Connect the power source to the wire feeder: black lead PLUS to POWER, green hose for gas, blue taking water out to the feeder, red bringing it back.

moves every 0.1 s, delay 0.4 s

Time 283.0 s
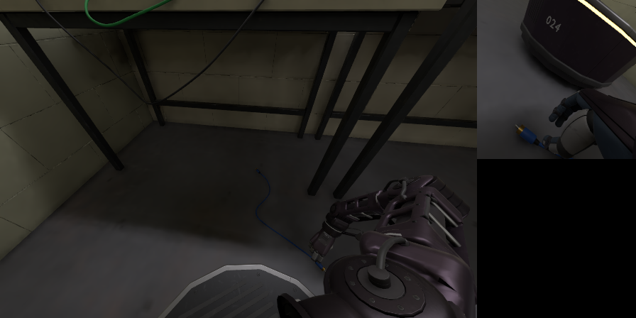C542 R576672300508599489421500438019t513524604i520555605m505556605r492534555l482533550e592569296 E476543

R500504500
hold
hold
hold
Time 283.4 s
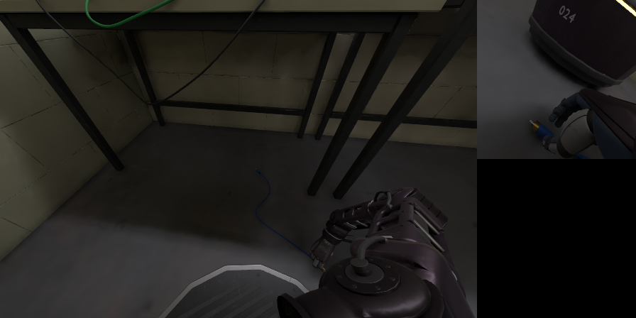C542 R579681298508599489422499437021t513522604i520556605m505556605r492534555l482533550e589577295 E476543

hold
hold
R501499501
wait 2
R500500500
hold
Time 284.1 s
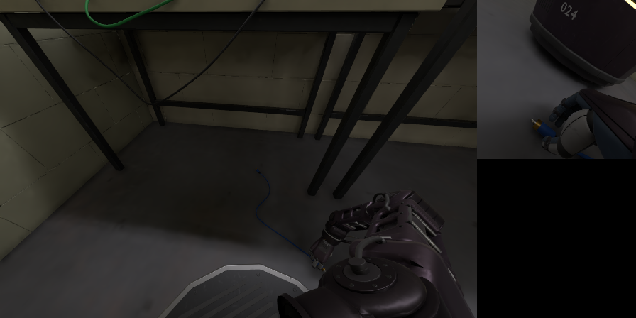C542 R579682298508599489422500437022t513522605i520557606m505557605r492534556l482533550e589578295 E476543

hold
R500504500500500499500
R499507499
R499508499
R500505500
R500503500
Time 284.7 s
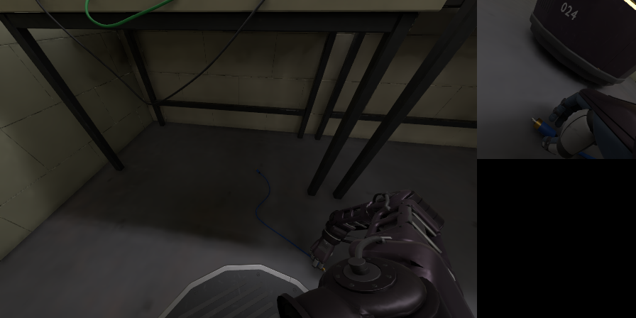C542 R579682298508599489422500437022t513522605i520557606m505557605r492534556l482533550e589578295 E476543

hold
hold
Rt500506500i500494500m500495500
hold
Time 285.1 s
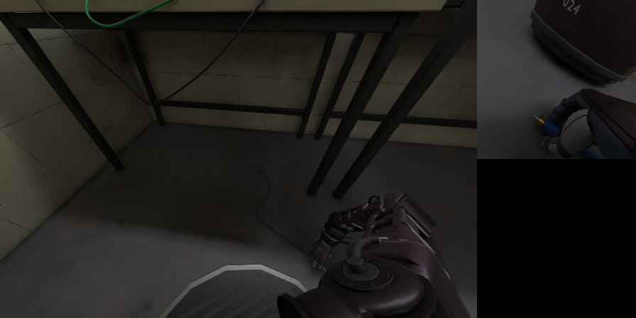C542 R579685298509599489422500437022t513522605i520557606m505557605r492534556l482533550e587581295 E476543

Ri500494500
Rt500505500i500494500m500495500
Rt499500500i500499500m500495500
Rm500497500
Rt501510497i499494498m500496498r500500499l500500499
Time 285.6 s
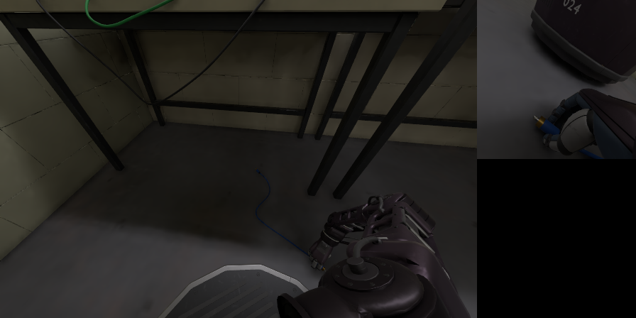C542 R579685298509599489422500437015t513525605i520553606m505554605r492534556l482533550e587581295 E476543

Rt502520493i499489496m499493496r500500497l501500498
Rt503525490i498487495m499490495
Rl501500498
R500498500r500500498l501500498e502500497
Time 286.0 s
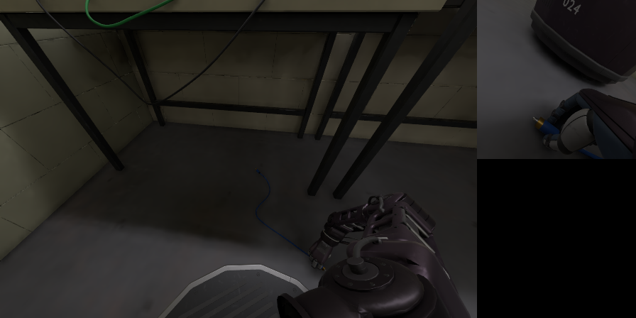C542 R579685298509599489422500437014t513525605i520551606m505551606r492534556l482533550e587581296 E476543

R500493500i498487495r500500498e506496494
R500486500500501500500r500500498l500500498e510489494
R500478500500503500500
R501472501499505499500m500490495r500500498l500500498
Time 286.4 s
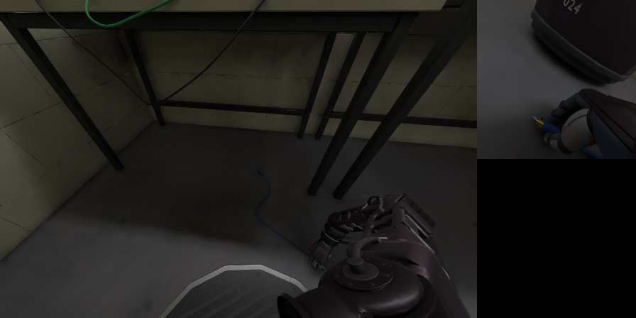C542 R579685298509599489422500437010t513527604i520550606m505551605r492534553l483533548e587581295 E476543

R502465503498511498500
R503461504497516498500
R505456505497522497500r499501498l500501499
R505454506496526496500
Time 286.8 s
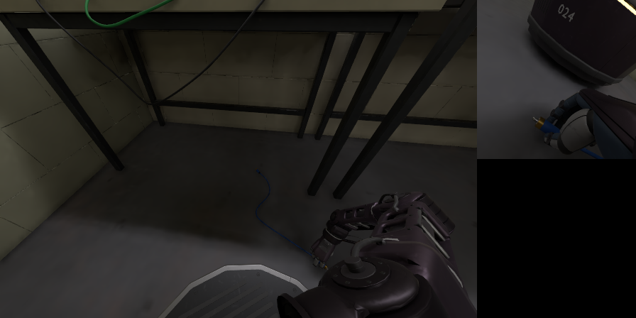C542 R579679298509599489420500439010t513527604i521550606m505551605r492534551l483533546e591577293 E476543

R505452507496528494500
R505450507495529493500
R505449506495529492500t504523491r500501499l500501499
R505449506494529491500e508461473
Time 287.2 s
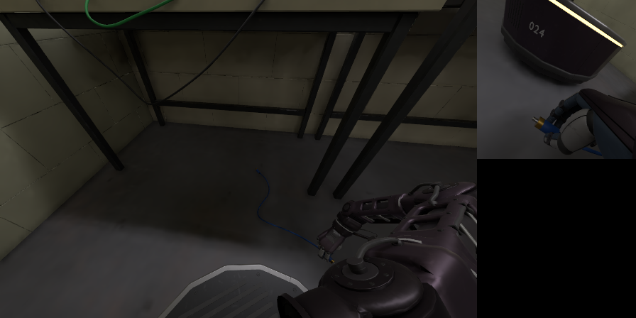C542 R580665299509598484410502457010t513528604i521550606m506551605r492534549l482533544e598563289 E476543

R505451507494528491500
R506452506493527490500
R506454506492527489500
R505455507492527489500
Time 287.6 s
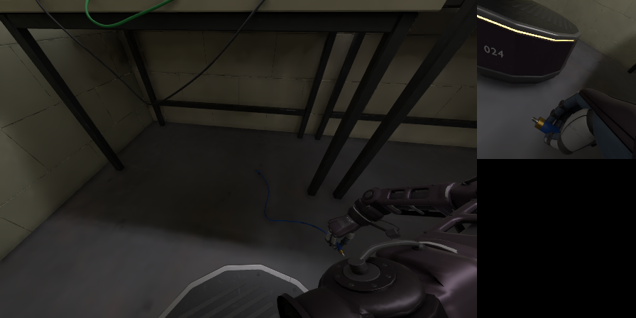C542 R583644302510596474401510496010t512528604i521550606m506551605r491534548l482534544e603546281 E476543

R505456507491528490500
R506457507491527492500
R506456506492528495500t505523491i496487495m498489495r500501499
R507455506494529498500
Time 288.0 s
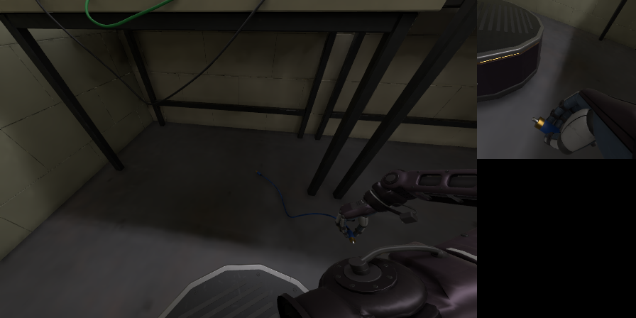C542 R585622304511590459411527536010t512528604i521550606m506551605r492535547l482535543e604531271 E476543

R507454506497530501500e497485474
R507455506499529504500e503497466
R508454505502528506500e506506460
R508454504506525508500e505510459
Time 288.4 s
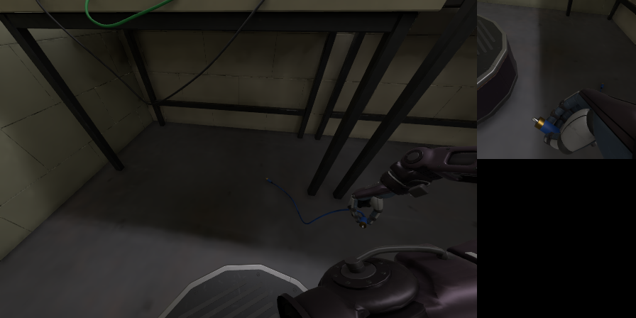C542 R587604306500584446434541563010t513528604i520550606m505551605r492536547l482535543e601519266 E476543

R507454503511522511500e505516458
R507454503515519513500e506525457
R507456502519515514500e506532461
R506455502522512515500e505540464
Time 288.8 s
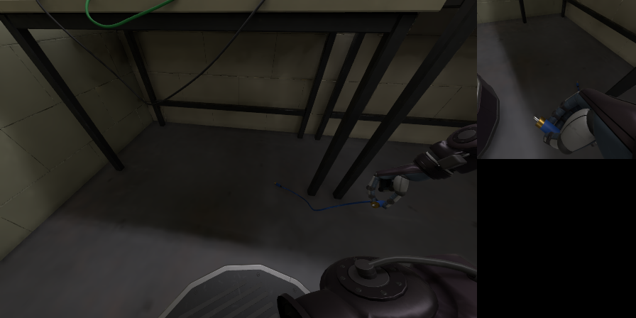C542 R590585309474583451461537584010t513528605i519550606m504550605r492536547l482535543e600515253 E476543

R506454502523512515500e505547471
R505454502522513514500e504548479
R505452502520515514500e501545483
R504450502519518514500e500541489
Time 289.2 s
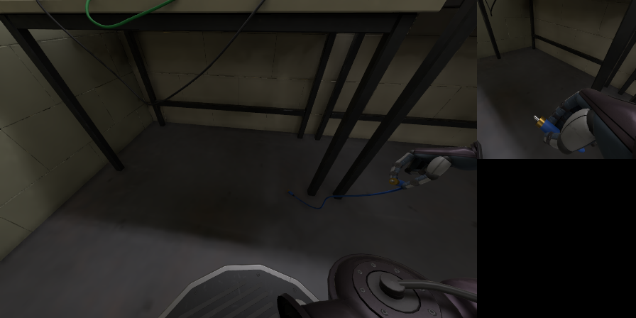C542 R592566311449584481480511597010t513527605i519550606m504550605r492536547l482535543e602524235 E476543

R505447501517520514500e499534492
R504446500516522514500e498527496
R503446501515521513500e499522499
R502447501514519512500t502523491e501514504
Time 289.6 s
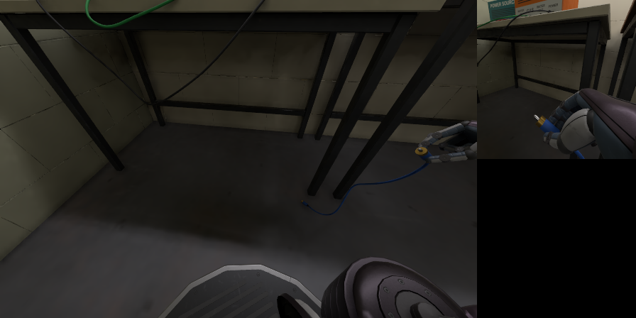C542 R594547313433573517501478598010t514527605i519550606m504550605r492536547l482535543e603542225 E476543

R503451502509515514500e504506511
R503453502505512518500e506500517
R503457504500508522500e505487513
R503460504497506526500
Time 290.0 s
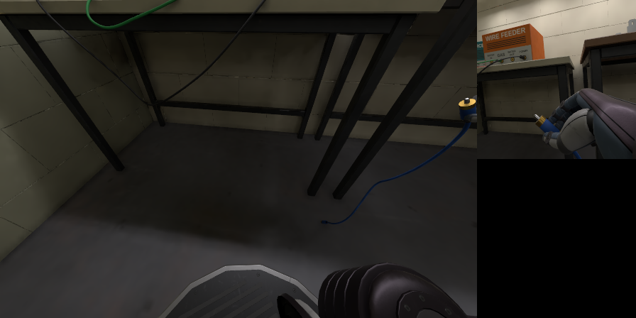C542 R596524314432552551534461585010t514527605i519551606m504549605r492536547l482535543e603554223 E476543

R503462504496505528500t501523491m500491496
R502462503496505530500e499473501
R502462503497506530500e499478503
R501463503497508530500e500482507
